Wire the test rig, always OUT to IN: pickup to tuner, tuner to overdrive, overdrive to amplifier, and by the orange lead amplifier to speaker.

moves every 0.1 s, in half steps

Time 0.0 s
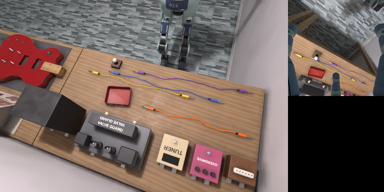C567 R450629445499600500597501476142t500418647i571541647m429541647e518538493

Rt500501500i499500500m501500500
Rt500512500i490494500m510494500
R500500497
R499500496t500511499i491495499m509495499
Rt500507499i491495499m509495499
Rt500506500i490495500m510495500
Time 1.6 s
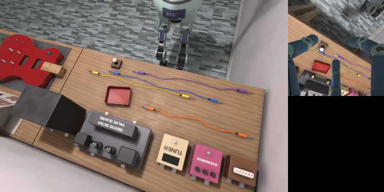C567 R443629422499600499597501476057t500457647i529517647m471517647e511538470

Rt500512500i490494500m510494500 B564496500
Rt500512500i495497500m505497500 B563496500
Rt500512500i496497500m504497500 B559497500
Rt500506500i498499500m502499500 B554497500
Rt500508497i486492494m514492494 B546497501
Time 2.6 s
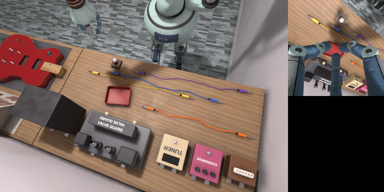C567 R430629378499600500597501477020t500480645i515508645m485508645e497538427

hold
hold
hold
hold
hold
hold
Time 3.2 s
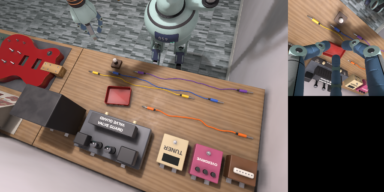C567 R430629379499600500597501477026t500479646i518510646m482510647e498538427

R498500501500502500500
R496502501500504503500
R494504502501508507500
R491508505502514509500
R487508506502518512500
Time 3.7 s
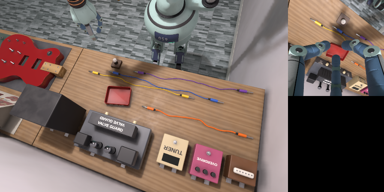C567 R428630379495600500595505471026t500479646i518510647m482510647e498538427

R482510507500522516500
R480510507500526518500
R478510505497528521500
R477510504494532524500
R477510501491534526500
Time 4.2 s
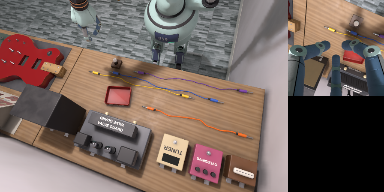C567 R422633381478598501583519448026t500479646i518510647m482510647e500537428

R477508498488534526500
R479506494484532527500
R481506490478532526500
R486504483471532524500
R491502476464530522500
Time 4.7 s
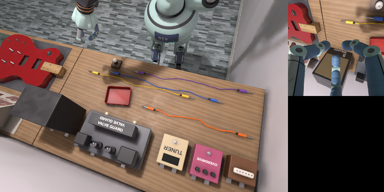C567 R416634378455589494557524422026t500479646i518510647m482511647e504536430

R498502470460528518500
R509502464456526513500
R519502458452522509500
R533504449449516501500
R543508440447508493500
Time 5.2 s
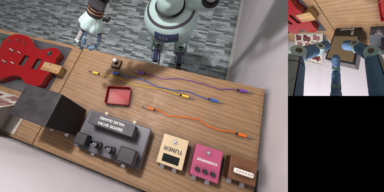C567 R420634367443577470537492408026t500479646i518511647m482511647e508536433

R556512427447502484500
R574518411451492476500
R595528396459478469500
R622542384468462459500
R646556385481450453500
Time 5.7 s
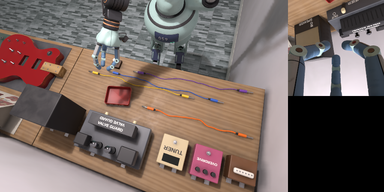C567 R444640340470569435540447425026t500479646i518511647m482511647e505537429

R653564402495444454500
R655570430505440456500
R654574459515440456500
R646576487525444458500
R632578511532450460500
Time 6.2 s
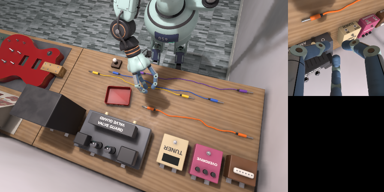C567 R488659325533575443549434443026t500479646i518511647m482511647e496545409

R615576528539460459500
R589570537546476459500
R558560532547494463500
R528548518542512470500
R510538505538524473500
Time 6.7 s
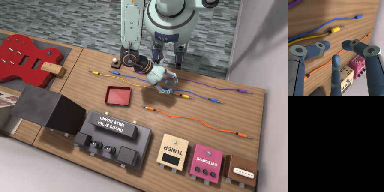C567 R509675334565572478539443428026t500479646i518511647m482511647e490558391

R499530496532530476500
R494522490524530482500
R491516489520526486500
R492512491514520488500
R493508495508514494500
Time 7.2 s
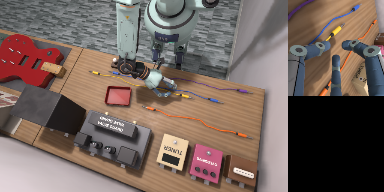C567 R509681333573565478507460409026t500479646i518511647m482511647e485565385

hold
R500500500502502499500
hold
hold
R514506498
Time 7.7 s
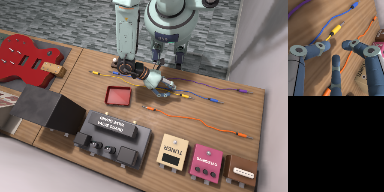C567 R508682332573564477504462408026t500479646i518511647m482511647e484566385

R529514497
R540520495500502500500
R545522494
R545526494500502500500
R542528494500502500500
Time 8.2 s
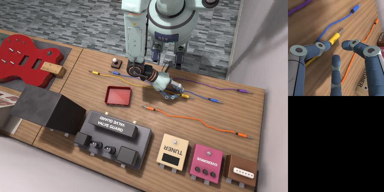C567 R519687331573564476503462408026t500479646i518511647m482511647e489568381

R533528493
R523526493
R513520497
R509514498
hold
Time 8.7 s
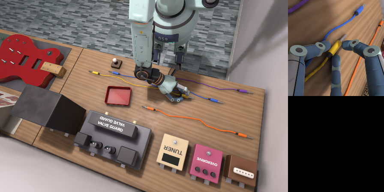C567 R525693330573564475502462408025t500480646i518511647m482511646e491572377

hold
Rt500498501
Rt500497502
Rt500503501i495497500m504496500
Rt500501501i498499500m501498500
Rt500502499i494497498m505496498
Rt500503499i495497498m505497498
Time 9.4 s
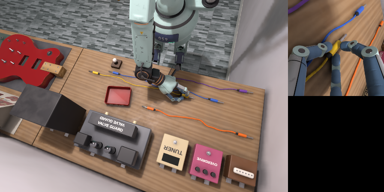C567 R525693330573564475502462408017t500484645i514508646m486508646e491573376

Ri495497498
Rt500501500i498499499
Rt500501500i499499500
hold
hold
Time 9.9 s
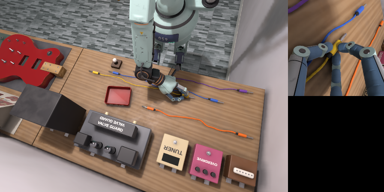C567 R525694330573564475502462408013t500484646i511506645m487508646e491573376

Rt500502500
hold
hold
R500496500t500502499i499499500m502497499
R502484499
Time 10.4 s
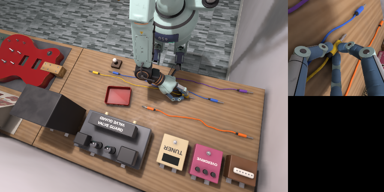C567 R525693330573564475502462408012t500485646i510506645m487508646e491572377

R505470496
R511452491500506500500
R518438487500512497500
R527434480500520494500
R536444475504530492500
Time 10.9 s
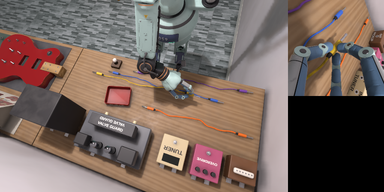C567 R530678326571563467490463408011t500485646i510505645m487508646e496563384

R541458471502536490500
R544472468501536489500
R544482468501536489500
R542490470501536489500
R541494471501536492500t500503499i499500500m503496499
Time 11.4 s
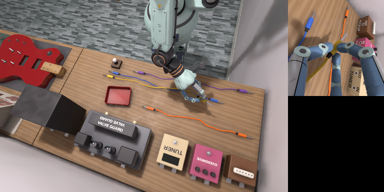C567 R541672316562557446457467416011t500485646i510505645m487508646e505558387

R541498471502536493500t500504499i498499499m504495498
R541500471504536492500t500504498i497499498m505495497
R539500472504536492500t500505498i497498498m506494497
R539500472504536492500t500506498i497498499
R541500471502536493500
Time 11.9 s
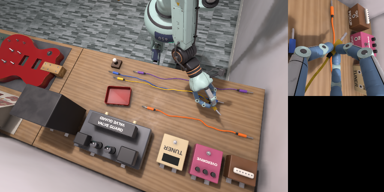C567 R550672309546556431432473432008t500486646i507504643m488508646e516557387

R541500471502538493500
R541498471504538492500m506493496
R541500471504536492500
R542500470504536492500t500504498i501501500m505493497
R545502467505538493500t500505497i500500499m505493496
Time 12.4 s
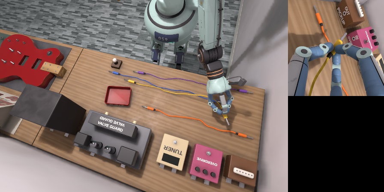C567 R562672299522556420410481462007t500486646i506503643m488508646e529560386

R547502466505536493500
R548506464505536493500
R552508462506536492500m505493497
R558518457506534492500
R562530450506530492500t500505498i501501501m504493497
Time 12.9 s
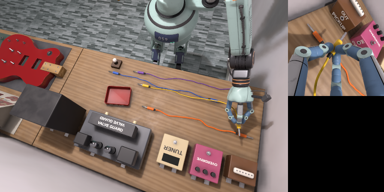C567 R576676288499560420401488492007t500486646i506503642m488508646e544568383

R550542447505520493500i500500501m505493497
R531548447
R510542453
R495532463
R492518478m504493497
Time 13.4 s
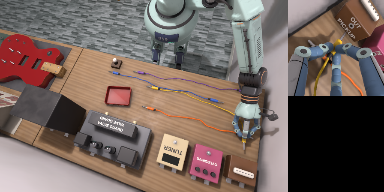C567 R581687276496561421401490498007t500486646i506503643m488508646e551583375

Rt500503499i503502501m502495498
Rm501495498
hold
R499500498m502496498
hold
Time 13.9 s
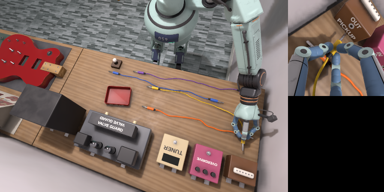C567 R581687275496561421400490498010t500486646i509505644m487507646e551584374

R499500498500502500500
R499500490500504500500
R499500480500506500500
R496502477498506501500
R496500477498504501500
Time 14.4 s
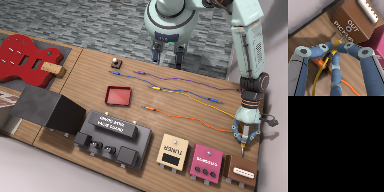C567 R580687271492561421401490502010t500486646i509505644m487507647e551587373

R496498480
R496500483499502498500
R494500484
R494500484
R494498484
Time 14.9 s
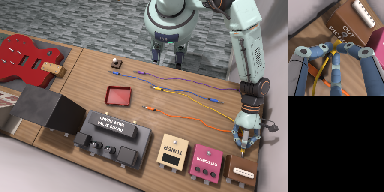C567 R579687267492560421401490503010t500486646i509505644m487507647e551589371

R497500487
R498500491
hold
hold
R501506502493502504500t500502499m503497499
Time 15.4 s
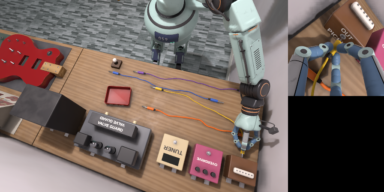C567 R578687265491560420401490503011t500486646i509505644m486507646e550590370

R504512502485502507500t500501500m501499500
R504514502481502508500t500499500i501500500m499500500
R504512502480504507500
R504514502480504507500t500499500i501501500m499500500
R507514502480502507500t500499500i501501500
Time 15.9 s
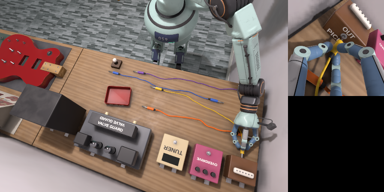C567 R579690265486544411402484508013t500484647i510506645m486508647e555597370

R504508502487502503500
hold
hold
Rt500505500i503502502m505498500
hold
Rt500505500m505497499
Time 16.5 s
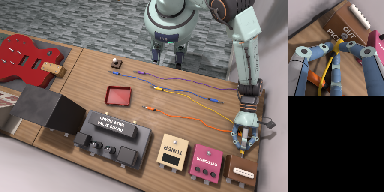C567 R579690266485540410402484509013t500486647i513508646m487508647e556599370

Rt500506496i490494495m510494494
Rt500520487i472484479m526484479
Rt500526481i466480470m533480470
R500500500
R499498496t500528480i464479466m535479467
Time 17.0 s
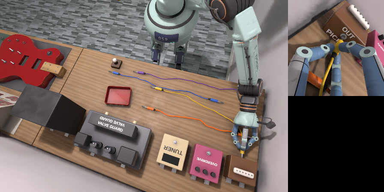C567 R579690266485540410402484510009t500489645i512507646m490507646e556599370

R495496488t500531477i461477459m537477461
R493498482t500533474i459476454m540476456
R492502475
R491502471i460477456
R490502469i461477458
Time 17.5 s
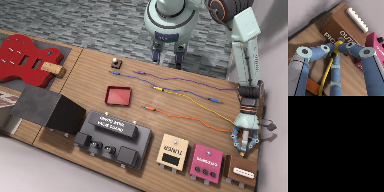C567 R579689263485540410402484510008t500489645i510507644m488505645e555600369

R486502465t500534473m542478455
R485504460
hold
Ri464477461
hold
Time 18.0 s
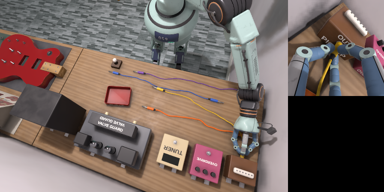C567 R578689260485540409402484509008t500489645i508507643m486503646e554602368

R490504479
R490504482
R495504491
R497504500
R496504501
Rt500527481i470481472m536482469
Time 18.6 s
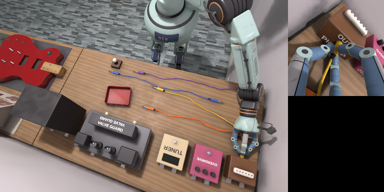C567 R578689260485539409402484510008t500489645i508507643m487504646e555601368

Rt500510495i488493493m514493493
Rt500499500i501501500m499500500
Rt500497500i502502500m497501500
Rt500496500i504503500m496502500
Rt500494500i508504502m495505500
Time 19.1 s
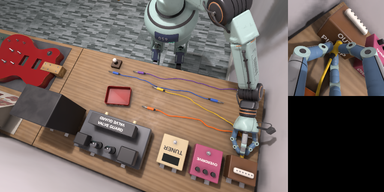C567 R577689260485540410402484510014t500485646i510508644m484505646e554601368

R500500500t500493500i509503502m497505500
Rt500495501i505501502
Rt500498501i503500502
Ri501500501m500501500
hold
hold
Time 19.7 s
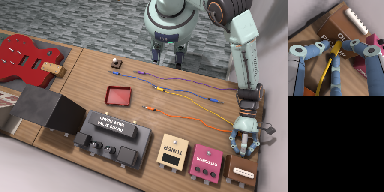C567 R577689260485540410402484509027t500478647i518511646m481510646e554601368

R503480513m501501500
R505460530
R496444551503508500500
R483444564504518499500
R469454568507526499500
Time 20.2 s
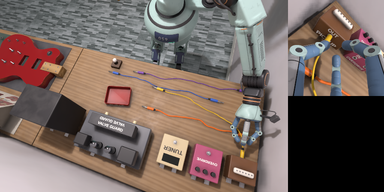C567 R575677272478542412403484517026t500479647i518511646m482511646e554588374

R458468565510534499500
R453482556512538498500
R452492548512538498500
R454496544512538498500
R455496540510538497500
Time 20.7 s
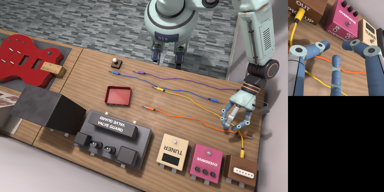C567 R562674287452551428413483546026t500479647i518511646m482511646e554579379

R454498539510540497500
R456498537512538498500
R459498535512538498500
R459498535512538498500
R459498535512538498500
